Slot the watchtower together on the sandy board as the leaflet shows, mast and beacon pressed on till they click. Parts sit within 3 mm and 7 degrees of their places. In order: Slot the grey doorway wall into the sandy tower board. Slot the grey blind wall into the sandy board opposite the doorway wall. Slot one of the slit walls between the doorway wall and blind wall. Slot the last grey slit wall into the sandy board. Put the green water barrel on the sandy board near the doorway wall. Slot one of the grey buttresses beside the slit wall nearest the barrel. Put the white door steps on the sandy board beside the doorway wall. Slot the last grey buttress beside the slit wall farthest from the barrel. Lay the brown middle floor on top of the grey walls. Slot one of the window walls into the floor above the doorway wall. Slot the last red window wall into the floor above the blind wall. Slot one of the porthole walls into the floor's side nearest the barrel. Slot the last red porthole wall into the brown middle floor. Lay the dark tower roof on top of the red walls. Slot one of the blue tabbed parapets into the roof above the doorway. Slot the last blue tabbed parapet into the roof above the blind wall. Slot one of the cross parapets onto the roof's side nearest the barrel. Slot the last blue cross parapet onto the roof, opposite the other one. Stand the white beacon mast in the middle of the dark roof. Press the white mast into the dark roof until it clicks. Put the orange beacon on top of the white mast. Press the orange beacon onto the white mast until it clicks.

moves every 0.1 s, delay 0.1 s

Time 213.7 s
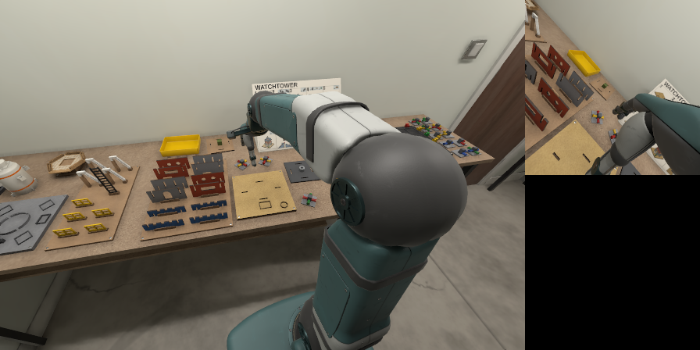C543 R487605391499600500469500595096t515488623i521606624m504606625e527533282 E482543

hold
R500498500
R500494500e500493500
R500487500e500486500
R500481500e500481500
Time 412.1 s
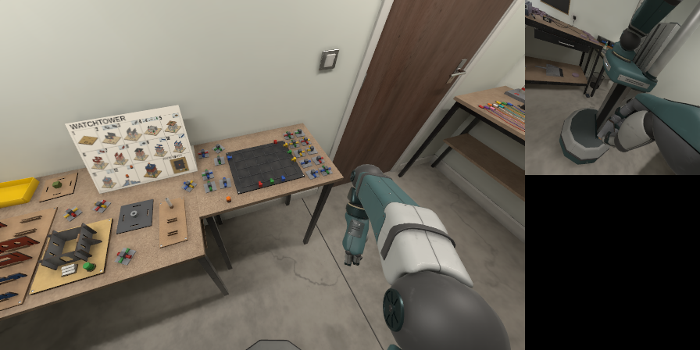C550 R564651301519597484447496415000t515541624i523555625m507554625e546567256 E591550

B500500473
B500500482
R498500500 B500500492
B497500498
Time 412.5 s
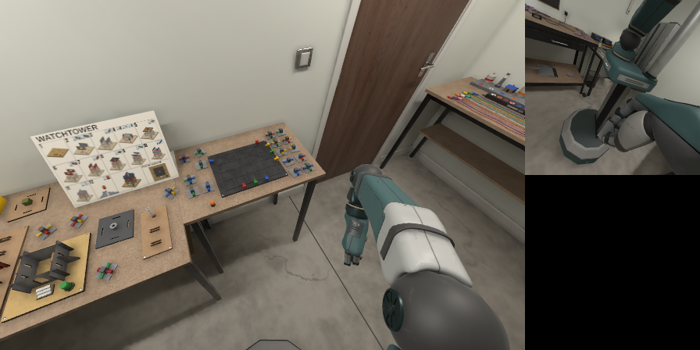C550 R564651301519597484447496415000t515541624i523555625m507554625e545567256 E591550

B491500500
R499499500 B483500500
B475500499
B467500499
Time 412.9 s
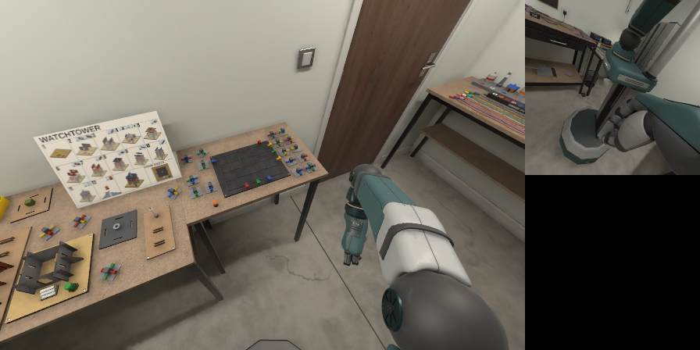C550 R564651301519597484447496415000t515541624i523555625m507554625e545567256 E591550

B460500498
B454500498
B449500498
B443500498
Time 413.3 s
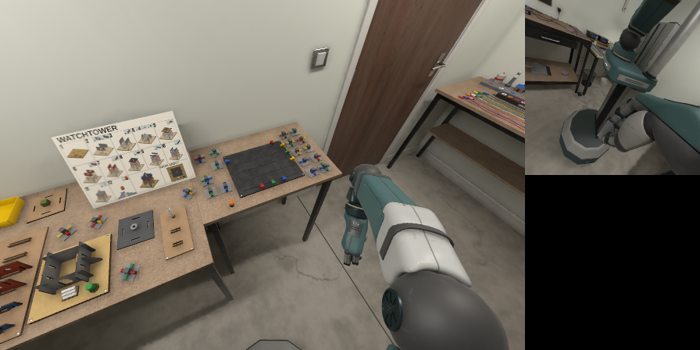C550 R564651301519597484447496415000t515541624i523555625m507554625e545567256 E591550

B439500498
B435500498
B432500498
B430500498
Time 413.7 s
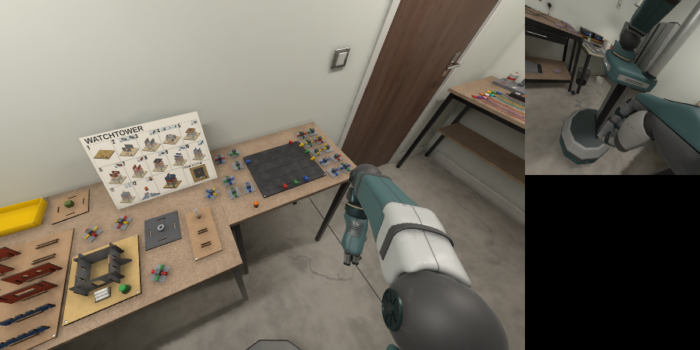C550 R564651301519597484447496415000t515541624i523555625m507554625e549567256 E591550

B429500498
B429500499
B429500499
B431500499
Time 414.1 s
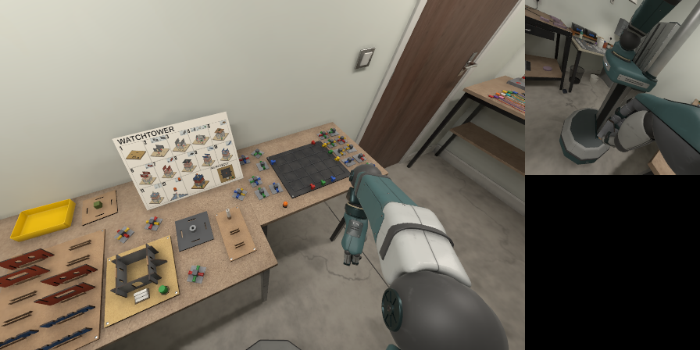C550 R564651301519597484447497415000t515541624i523555625m507554625e545567256 E591550

B433500498
B436500498
B440500499
B445500499
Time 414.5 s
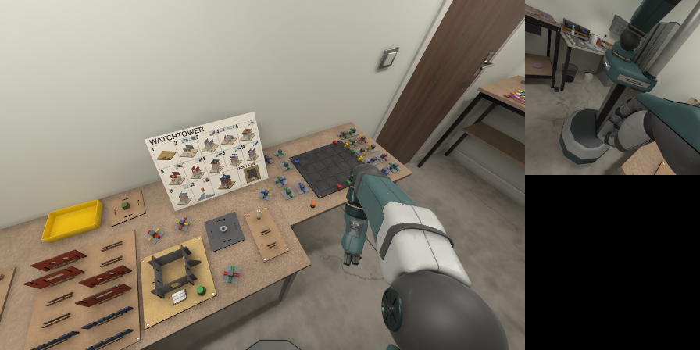C550 R564651301520597484447497415000t515541624i523555625m507554625e549567256 E591550

B450500499
B456500499
B462500499
B469500499
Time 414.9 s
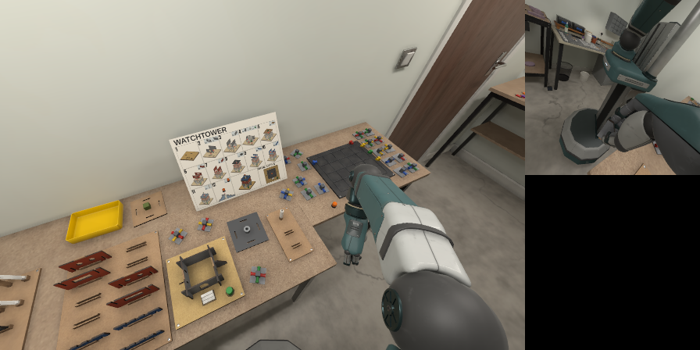C550 R564651301520597484447497415000t515541624i523555625m507554625e546567256 E591550

B477500500
B485500500
B492500501
B498500504
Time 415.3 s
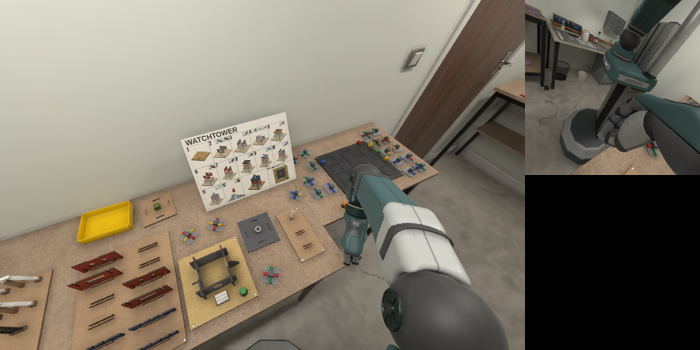C550 R564651301520597484447497415000t515541624i523555625m507554625e545567256 E591550

B500500511
B500500521
B500500531
R498500500 B500500541
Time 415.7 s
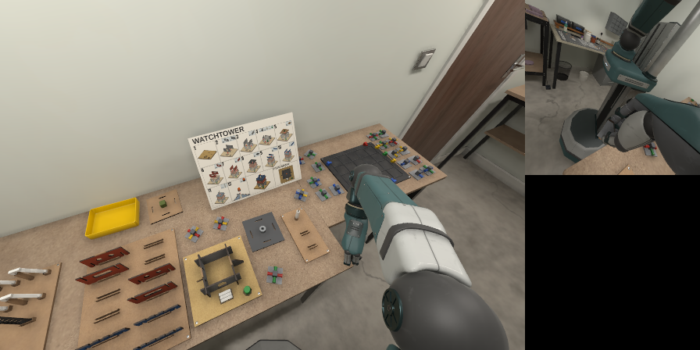C550 R564651301519597484447497415000t515541624i523555625m507554625e545567256 E591550

R499500500 B500500549
B500500556
B500500562
R499500500 B500500568
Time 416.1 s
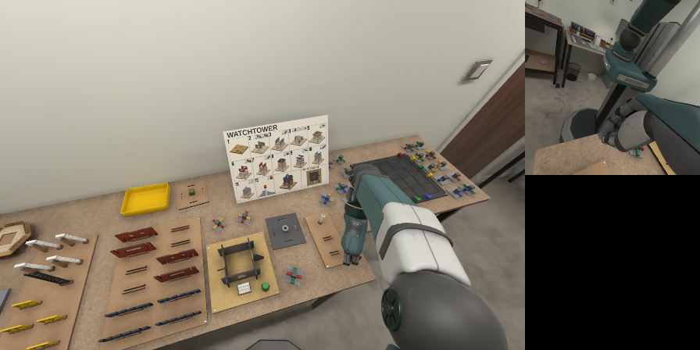C550 R563651301520597484447497415000t515541624i523555625m507554625e545567256 E591550

B501500573
B501500577
B500500579
B500500581
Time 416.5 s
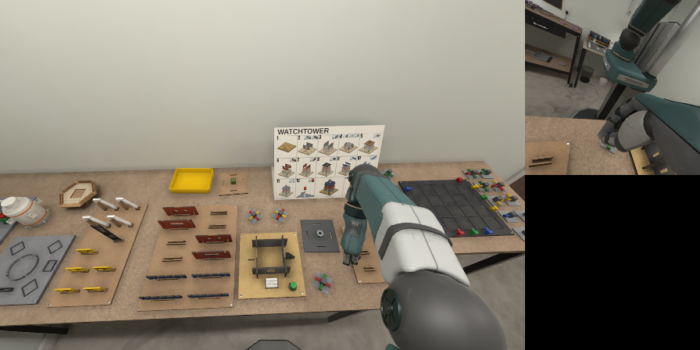C550 R563651301520597484447497415000t515541624i523555625m507554625e545567256 E591550

B500500580
B500500579
B500500576
B500500572
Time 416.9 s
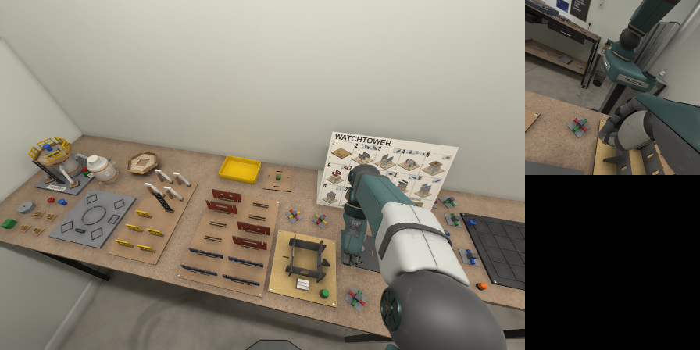C550 R563651301520597484447497415000t515541624i523555625m507554625e545567256 E591550

B500500567
B500500561
B500500554
B500500546
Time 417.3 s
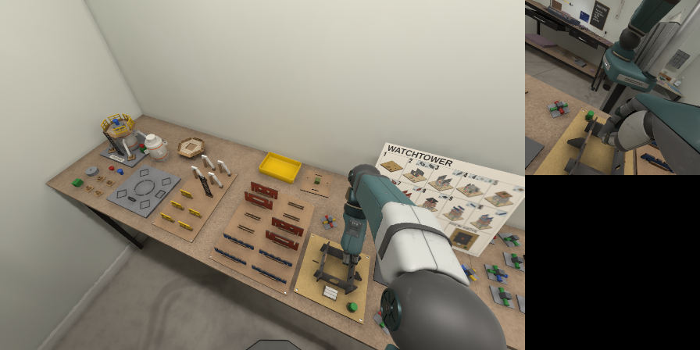C550 R563651301520597484447497415000t515541624i523555625m507554625e545567256 E591550

B500500537
B500500528
R502500499 B500500518
B500500508
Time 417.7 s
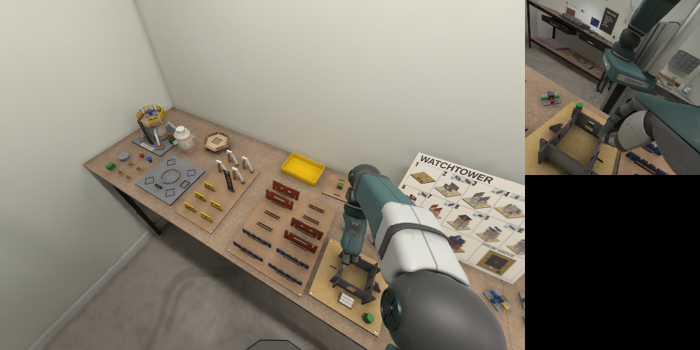C550 R563651301520597484447497415000t515541624i523555625m507554625e545567256 E591550

hold
hold
B498500500
B491500500
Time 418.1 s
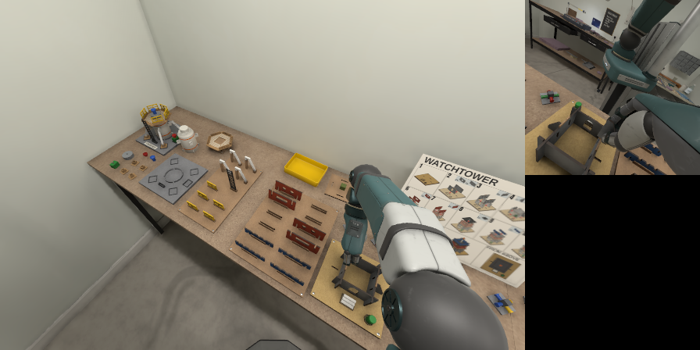C550 R563652301519597484447496415000t515541624i523555625m507554625e545567256 E591550

B485500500
B487500500
hold
hold
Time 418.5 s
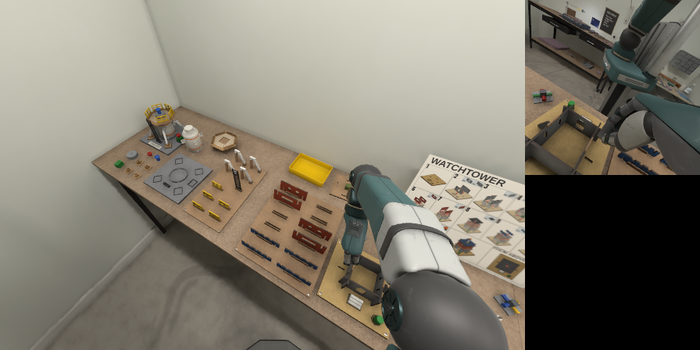C550 R564651301520597484447497415000t515541624i523555625m507554625e546567256 E591550

hold
hold
hold
hold
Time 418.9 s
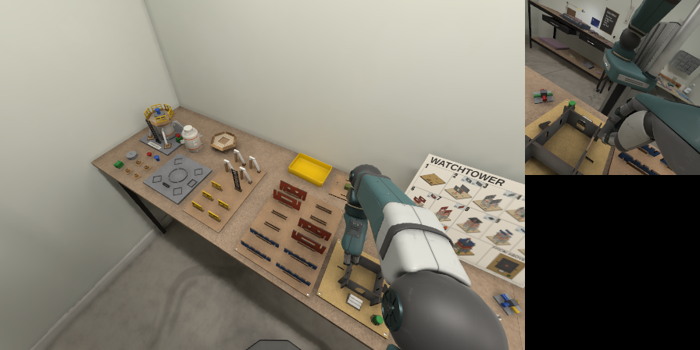C550 R564651301520597484447497415000t515541624i523555625m507554625e545567256 E591550

R497510503499499501500
R494522507498497501500
R495533506498498501500
R498538503
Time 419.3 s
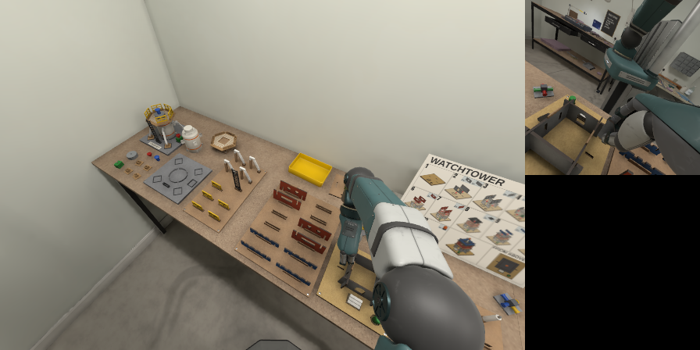C550 R562660303519597482449494414000t515541624i523555625m507554625e545573260 E591550

R500532500
R500522500
R500515499
R500511499
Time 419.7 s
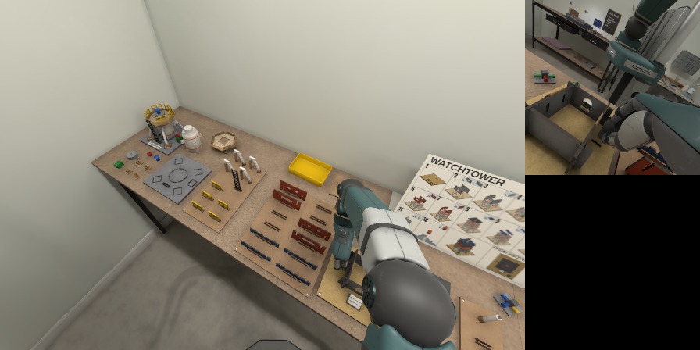C550 R562670303519597482449494414000t515541624i523555625m507554625e546578263 E591550

R500506499
R500502500
hold
Rt500515494i499492497m499490495
hold
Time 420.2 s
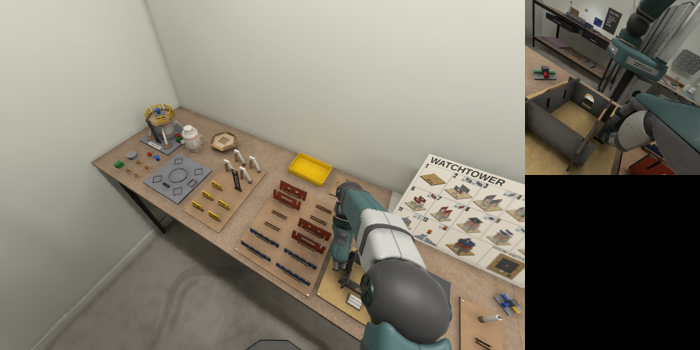C550 R562673303519597482449494414000t515541624i523555625m507554625e546580264 E591550

hold
hold
hold
hold
R503500498500500501500
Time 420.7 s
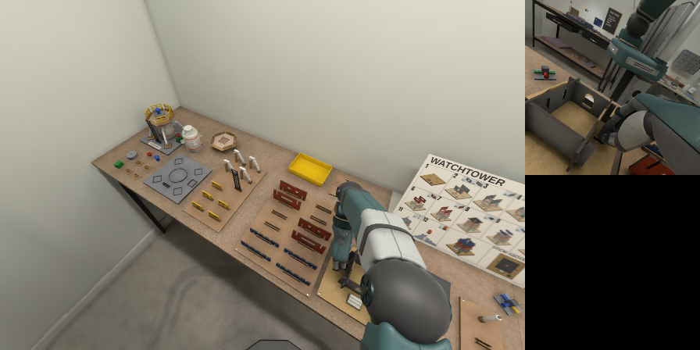C550 R562673303519597482449494414000t515541624i524555625m507554625e546580264 E591550

R506501496
R505502497
R502502499501500500500
R500502500
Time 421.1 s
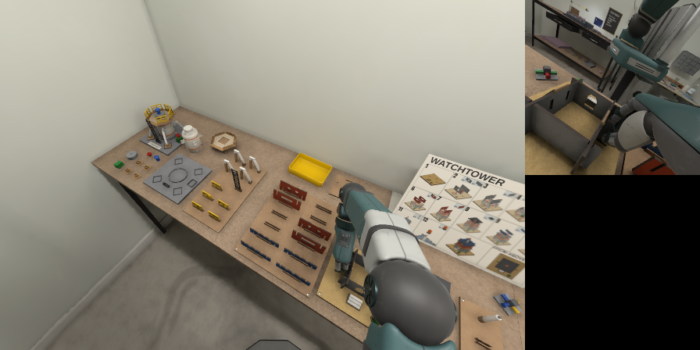C550 R563673302518597482449493414000t515541624i524555625m507554625e547580263 E591550

R500502499500500500500
R500503499
R500503500
R500503500
